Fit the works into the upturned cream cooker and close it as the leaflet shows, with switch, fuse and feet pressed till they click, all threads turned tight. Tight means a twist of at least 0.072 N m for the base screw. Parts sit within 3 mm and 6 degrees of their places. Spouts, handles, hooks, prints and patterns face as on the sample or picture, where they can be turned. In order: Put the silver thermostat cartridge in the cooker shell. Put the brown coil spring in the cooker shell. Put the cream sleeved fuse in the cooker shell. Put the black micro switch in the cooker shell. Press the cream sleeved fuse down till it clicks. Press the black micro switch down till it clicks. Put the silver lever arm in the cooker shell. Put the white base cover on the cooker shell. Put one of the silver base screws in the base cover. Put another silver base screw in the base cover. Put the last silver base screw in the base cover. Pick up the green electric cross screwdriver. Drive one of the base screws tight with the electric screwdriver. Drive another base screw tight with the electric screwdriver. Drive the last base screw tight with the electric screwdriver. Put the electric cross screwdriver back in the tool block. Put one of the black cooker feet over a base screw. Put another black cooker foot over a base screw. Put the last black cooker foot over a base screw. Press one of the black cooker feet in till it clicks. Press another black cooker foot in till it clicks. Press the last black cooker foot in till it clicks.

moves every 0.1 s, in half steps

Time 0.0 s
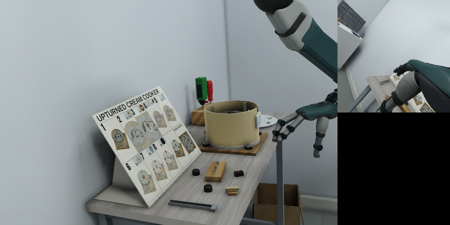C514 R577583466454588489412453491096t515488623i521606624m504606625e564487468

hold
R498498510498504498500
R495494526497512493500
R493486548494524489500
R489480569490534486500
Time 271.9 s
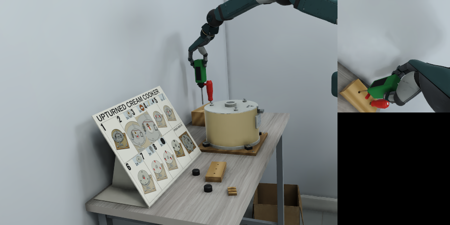C514 R534550664514597520417500556036t516521624i524571625m506572625e606483573

R504468425500494500500
R505466409500492500500
R504466401498490498500
R505464397498490498500
R505464395498490500500
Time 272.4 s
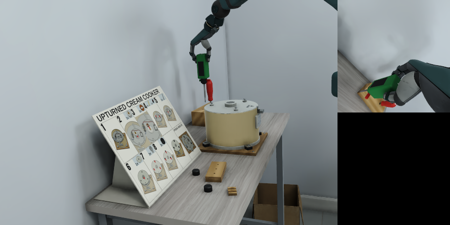C514 R536541639512597522413500549035t515521624i524571625m506572625e612462557

R505464395498490500500
R503464397498488500500
R503464397498486498500
R503464397498486498500
R502464401498488500500
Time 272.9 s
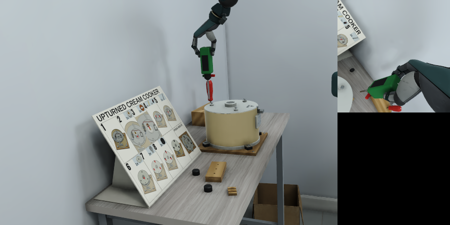C514 R537532611510597523408500538035t515521624i524571625m506572625e621448540

R502468413498488500500
R501476429498490500500
R499488451498494500500
R497498471498496500500
R499502486
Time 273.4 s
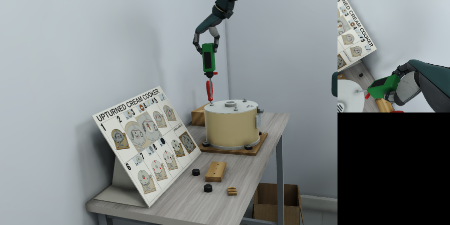C514 R537529597508597523405501532035t515521624i524571625m506572625e627443532

hold
hold
R498496500
R498498500
R500506502498502500500
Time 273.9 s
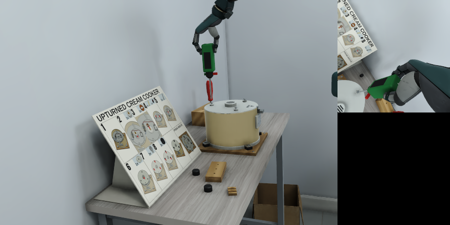C514 R537529597508597522405501532035t515521624i524571625m506572625e627443531

R500514502498504502500
R498516502
R500512500
R500510498
R502512498
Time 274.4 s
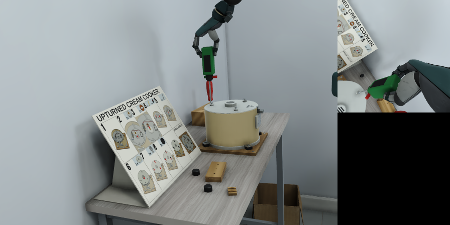C514 R537532597507597521406500534035t515521624i524571625m506572625e626444532

R500512500
R500512500498500498500
hold
hold
hold
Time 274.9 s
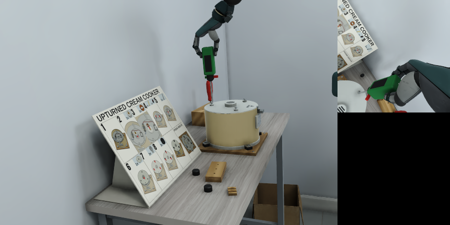C514 R537532597508597521406501533035t513521624i524571625m506572625e626444533

Rt508543482i497477492m500478492
hold
R500508500
R502500500
R502492500
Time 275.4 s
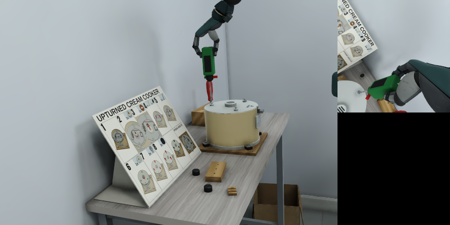C514 R537532597508597521406501534035t515521624i524571625m507571625e626444532

R500486500
R500482498
hold
hold
hold
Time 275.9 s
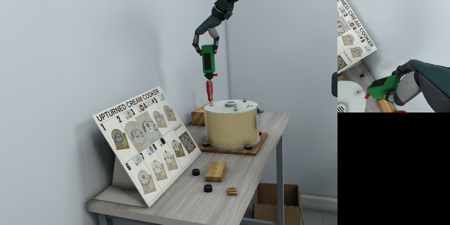C514 R537530597508597521406501533035t515521624i524571625m507571625e627443532

R500502500502498500500
R502506500504496499500
R502508500t507544481
R500510500
R500512500
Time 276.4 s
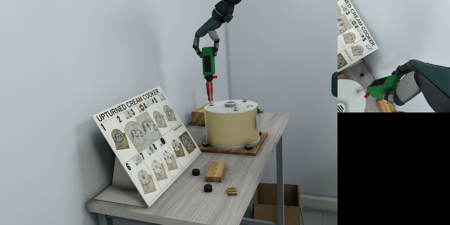C514 R537532598508597523405501532035t518521624i524571625m507571625e626444532

R500510500
hold
R500510500
hold
R500510498
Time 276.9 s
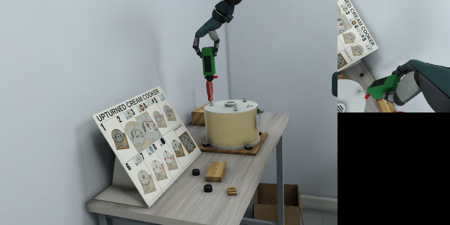C514 R537532598508597523405500532035t517521624i524571625m507571625e626444533

hold
R498510500500500500500
hold
hold
Rt505544481
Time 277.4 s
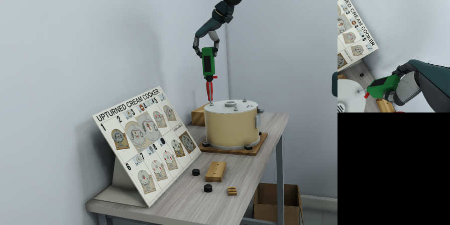C514 R537532598508597523405500531035t517521624i524571625m507571625e626444533

hold
hold
hold
hold
hold
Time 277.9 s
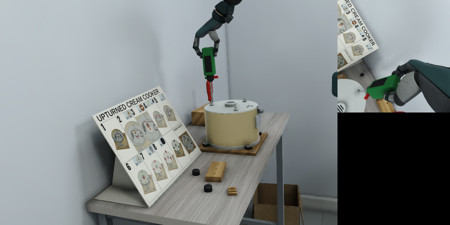C514 R537532598508597523405501531035t516521624i524571625m507571625e626444533

hold
hold
R500508498
hold
hold
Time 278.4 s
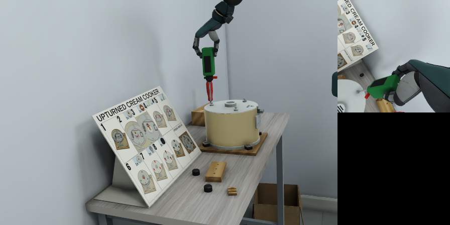C514 R537532598508597523405500531035t516521624i524571625m507571625e626444532

R500510500
hold
hold
hold
hold
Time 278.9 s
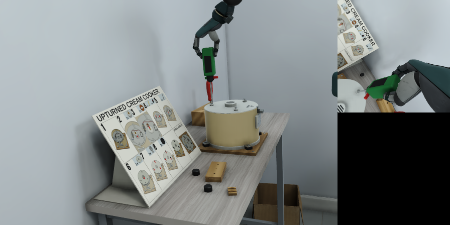C514 R537533598508597523405501531035t516521624i524571625m507571625e626444533

hold
hold
hold
R502510498
hold
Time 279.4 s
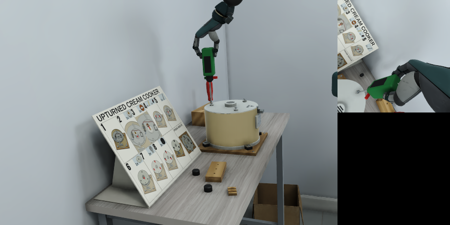C514 R537533598508597523405500531035t516521624i524571625m507571625e626444533

hold
hold
hold
hold
hold
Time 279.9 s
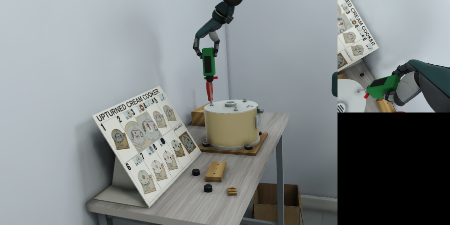C514 R537533598508597523405500532035t516521624i524571625m507571625e626444533

hold
R500510500
hold
hold
hold
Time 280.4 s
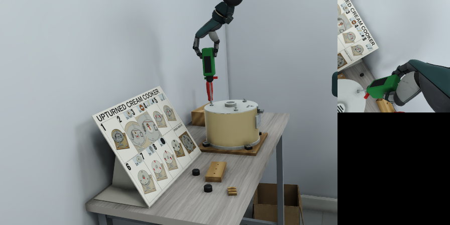C514 R537533598508597523405500532035t516521624i524571625m507571625e626444533

hold
hold
hold
hold
hold
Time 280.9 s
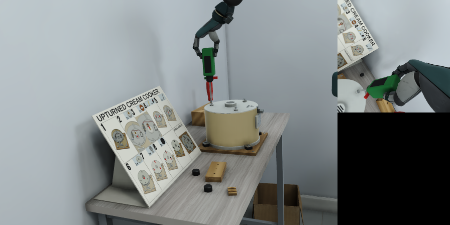C514 R537533598508597523405500532035t516521624i524571625m507571625e626444533

hold
hold
hold
R500512500
hold
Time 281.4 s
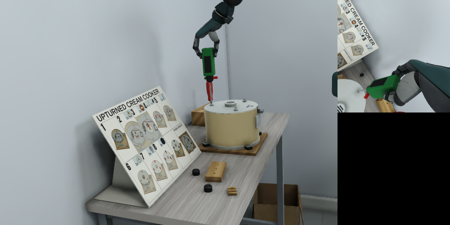C514 R537533598508597523405500532035t516521624i524571625m507571625e626444533

hold
hold
hold
hold
hold
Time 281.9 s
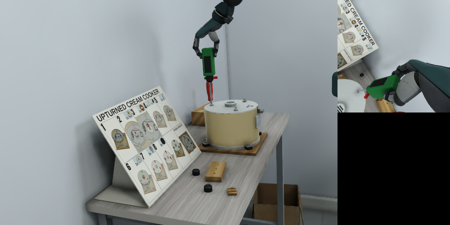C514 R537533598508597523405500532035t516521624i524571625m507571625e626444533

hold
hold
hold
hold
Rt506543482i497477493m498478491
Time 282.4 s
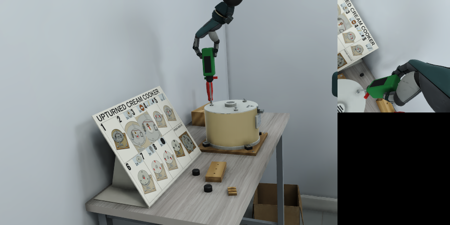C514 R537533598508597523405500532035t516521624i524571625m507571625e626444533

hold
hold
hold
hold
hold
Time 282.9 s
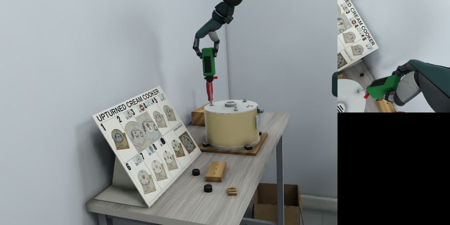C514 R537533598508597523405500532035t516521624i523571625m507571625e626444533

hold
hold
R500514498
hold
hold
